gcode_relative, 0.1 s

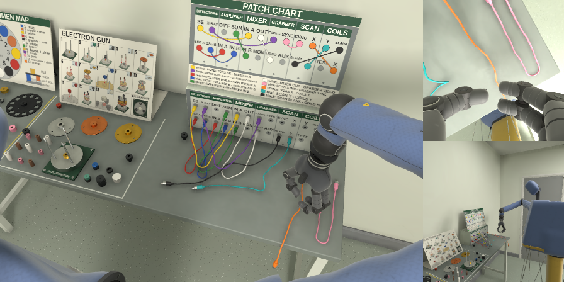R 619 -407 958, -3 7 -100, -62 -78 -3, 14, tips 0 -19 158, 15 17 160, -15 17 160. Base. Camera 24 -310 1843, 63 19 -75, 29 -96 0

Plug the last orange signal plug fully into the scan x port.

G91 G1 X-10.1 Y1.2 Z-0.8 A-0.3 B-0.2 C5.9 S13.7
